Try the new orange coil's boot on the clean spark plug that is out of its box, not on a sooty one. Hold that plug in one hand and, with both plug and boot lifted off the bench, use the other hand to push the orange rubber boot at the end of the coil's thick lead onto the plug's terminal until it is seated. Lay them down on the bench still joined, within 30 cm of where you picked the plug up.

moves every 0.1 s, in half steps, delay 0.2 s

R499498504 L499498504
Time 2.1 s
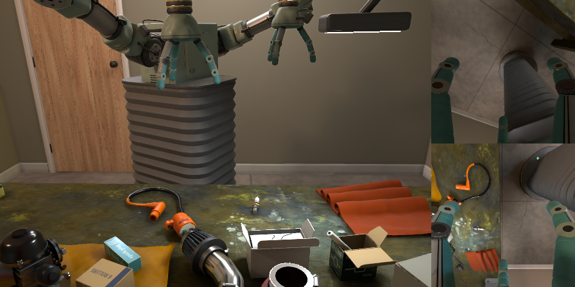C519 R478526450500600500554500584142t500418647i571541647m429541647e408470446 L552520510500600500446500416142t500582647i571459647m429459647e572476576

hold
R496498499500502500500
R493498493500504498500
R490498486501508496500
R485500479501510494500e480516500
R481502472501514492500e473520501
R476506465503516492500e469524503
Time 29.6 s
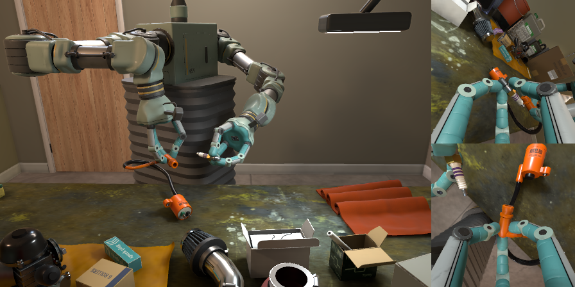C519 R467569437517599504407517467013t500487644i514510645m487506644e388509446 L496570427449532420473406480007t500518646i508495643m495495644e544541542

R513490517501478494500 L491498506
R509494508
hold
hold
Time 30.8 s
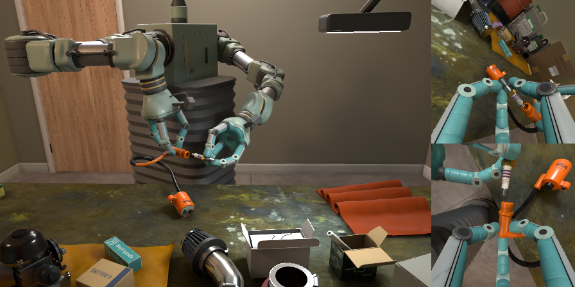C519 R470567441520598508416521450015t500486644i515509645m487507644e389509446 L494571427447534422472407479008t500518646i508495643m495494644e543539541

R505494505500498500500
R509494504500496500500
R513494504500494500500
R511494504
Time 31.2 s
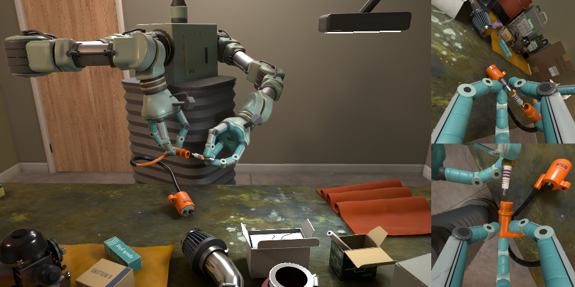C519 R470567441520598509416521450015t500486644i516509645m487508644e389509445 L494571427447534422472407479008t500518646i508495643m495494644e543539541

R508494503500496500500
hold
hold
hold
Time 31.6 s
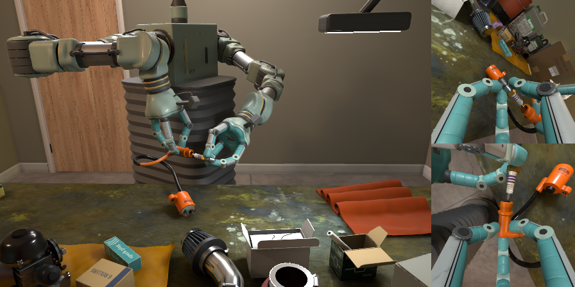C519 R472567441519598509417521448015t500486644i516509645m487508644e391510444 L494571427447534422472407479008t500518646i508495643m495494644e543539541

L501496508502496500500
L500498510504492503500
Rt501521488i470480476m529488479 L498498514504490503500
L493498517504490503500
L487496518502492502500
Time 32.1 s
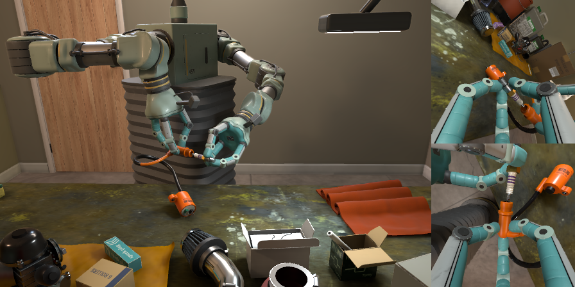C519 R472567441519598509417521448015t500486644i516509645m487508644e391510444 L495571428449534421473407477008t500518646i508495643m495494644e545537541

L482494519
L476494518
R502496502 L476494518
R504496501498500500500 L481494517
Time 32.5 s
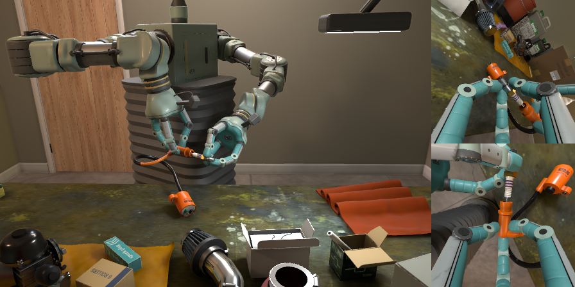C519 R472567441519598509417521448016t500486645i516509645m487508644e391510444 L493571430452535419475407475008t500518646i508495643m495494644e547528540

R509496496 L481496517500502500500t499474484i496511496m512520487
R514494492496500497500 L479496515500504500500t499472482i491512494m514521485
R516492489 L475498514t499470481i488513491m516523482
R516490489495500495500 L473498515502506500500t499471481i485513489m515523481
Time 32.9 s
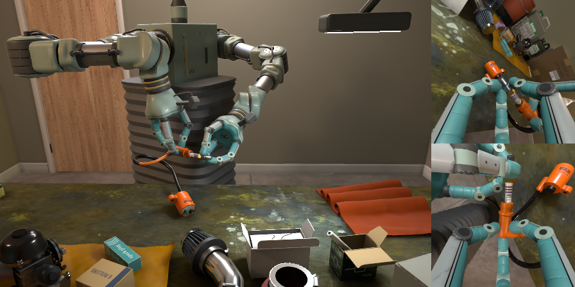C519 R472567441519598510417521448016t500487645i515510645m486509645e391510444 L492570431453534419475406475008t500518646i510496643m497494643e546523539

R514492488 L475498514502506500500t499471482
R514490488495500495500 L475498516t499471481
R519490487t501519488i471479475 L475498516
R523490484 Lt499471481i484512489m513524482
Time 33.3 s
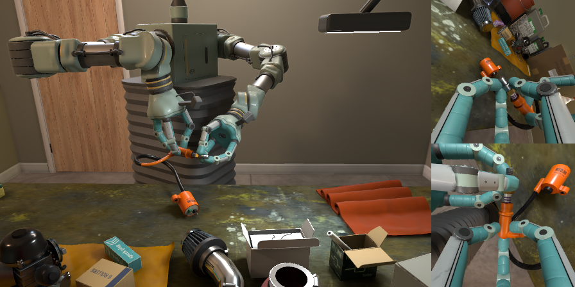C519 R473567440519598509417521448016t500487645i515510645m486509645e392510443 L490570431451535420475407475008t500518646i511496643m498495643e546523538

R528492481t500521486i471481477m529482478 L473500515500506500500t500474485i474513480m521516479
R528492479
R528494481 L475500514500506500500
R523492484495500495500
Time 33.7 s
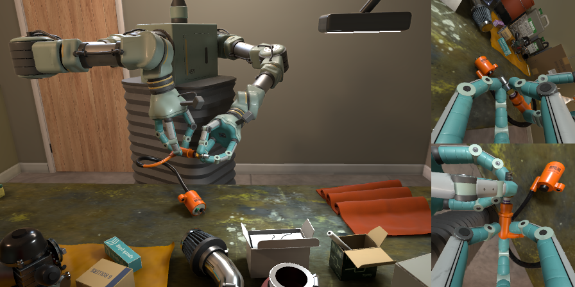C519 R475567438519598509417521448016t500487644i514511645m485509645e394510442 L489570432451535420475406475008t500518646i511496644m500495642e546523538

hold
hold
Li473513479m517516481
hold
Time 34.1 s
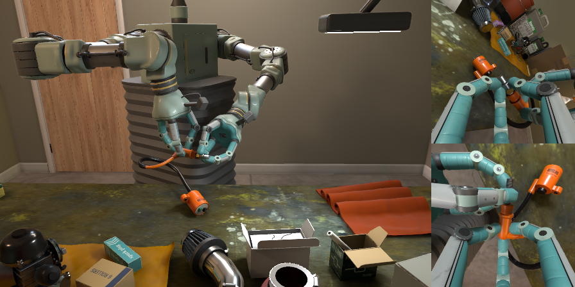C519 R477567438519598509418521448016t500488644i513511645m483510645e396510441 L490570431451534420476406475008t500518646i512496644m502495641e546524539

hold
hold
hold
hold
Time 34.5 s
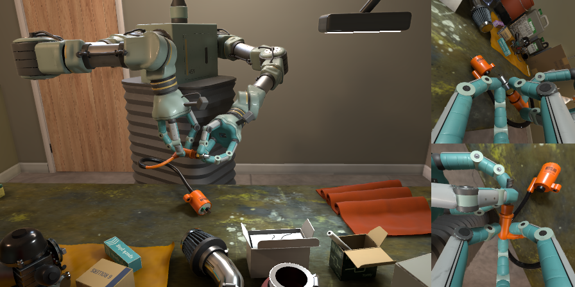C519 R477567438519598509418521447016t500488644i513511645m483510645e396510442 L490570431451534420476406475008t500518646i512496644m502495641e546524539

R510490492 L474502518
R507492495496502497500 L479502516500504500500
R500492500 L485502514
R495494505498500498500 L492502511500500498500
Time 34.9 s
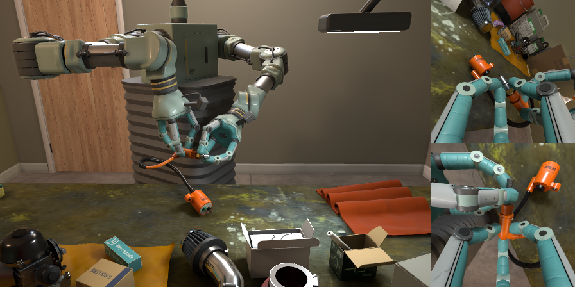C519 R477567438520598509418521447016t500488644i513511645m484509645e395510442 L490570431451534420476406475008t500518646i512496644m502495641e546525539

R493496507500500500500 L497502508
R492496509 L499500506
Rm529484479 L501500506498500498500
hold
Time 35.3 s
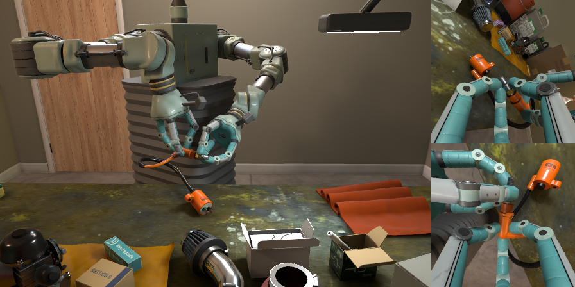C519 R476567439519598509418521447016t500487644i514510645m485508645e394510442 L490570431451535420476406474007t500518646i511496643m500495641e546524538

R497496506
hold
Rt500522486i470482477m528485480
hold
Lt500486494i486507492m510509492
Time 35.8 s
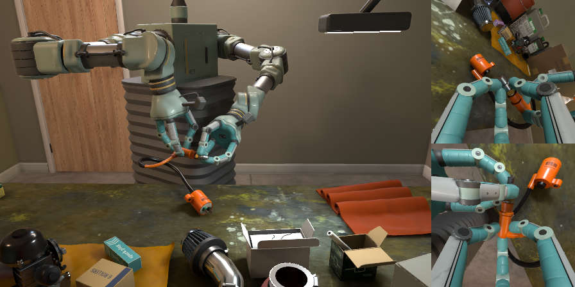C519 R475567439519598509418521447016t500487644i514510646m485507645e394510442 L490571431451534420475406475007t500518646i510496643m500495641e546524538

Lt500501500i499500500m501500500
Lt500501500i501499500m499499500
Lt500502500i502499500m498499500
Lt500502499i503498499m497499499
Lt500504500i505497501m491496502
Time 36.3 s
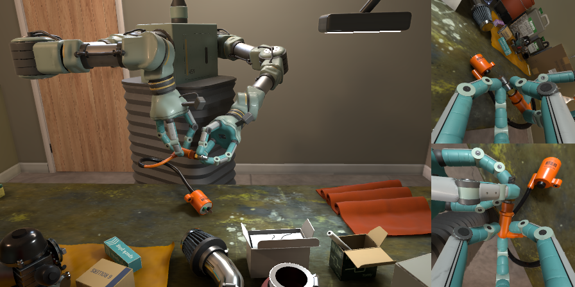C519 R475567439519598509418521448016t500487644i514510646m485507645e394510442 L490571431451535420475406475011t500521646i512495644m498494642e546524539

Lt500505500i506496502m486495504
Lt500503500i506496502m486495504
Lt500499500i504496502m489497503
Li503497501
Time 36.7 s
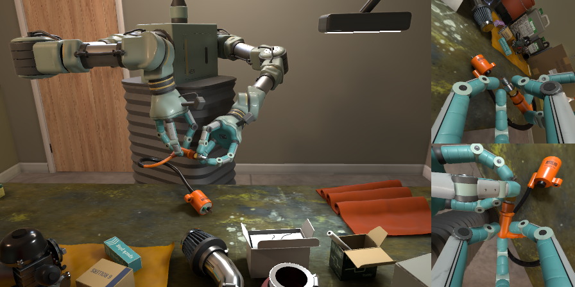C519 R475567439519598509418521448016t500487644i514510645m485507645e394510442 L490571431452535420475406475023t500525646i517492645m489490644e546524539

L498492510
Ri471481476m528486480 L503490517m498500501
R500496502500502500500 L512482533t500509500i508495500m491495500
R498496500500504500500 L525472551i508495500m491495500
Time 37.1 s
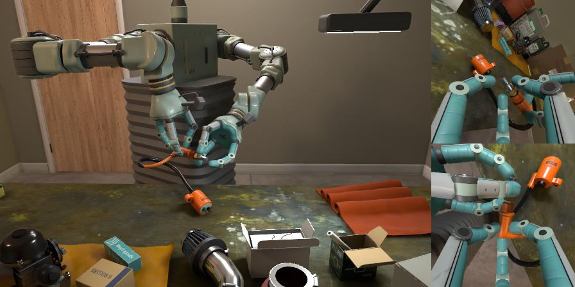C519 R475567439519598509418521448016t500487644i514510645m485507645e394510442 L490571432451535420475406475030t500524646i520488646m481488646e547523539

R496496491497514504500 L536456570
R490500478497530508500 L544442581
R484502463494550513500 L542438581
R479506447491568515500 L536444570
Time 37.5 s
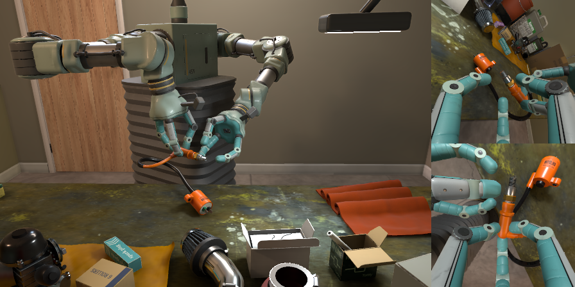C519 R475567438519598508415520451016t500487644i514510645m485507645e394510442 L495567439452535420475406475048t500532646i527484646m472484646e553509542

R477508437489580516500 L522460549
R476508433487586516500 L511476528
R476508431485588514500t501522486m528487481
R474508430482588511500
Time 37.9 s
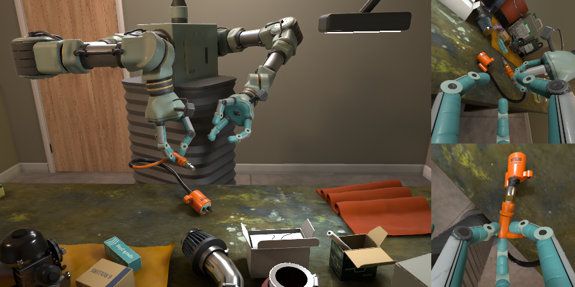C519 R472568431513599499403513479016t500487644i514510645m485507645e395510442 L501559448452535419475406475050t500533646i528484646m472483646e558500548

R475514435480584509500e518500491
R478522443481574505500e518502491
R483536458485556503500e516504491
R489556474489536502500e516510491
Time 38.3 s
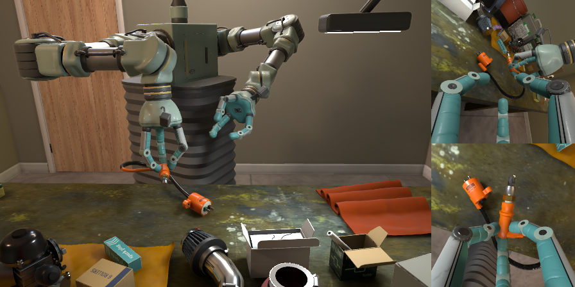C519 R467571417502599486405506531016t500487644i514510645m485508645e398511440 L501558450452535420475406475050t500533646i528484646m472483646e559499549

R494568487494520501500e516514491
R497572495e516514493
R500564502e513512494
R499550504e513510494
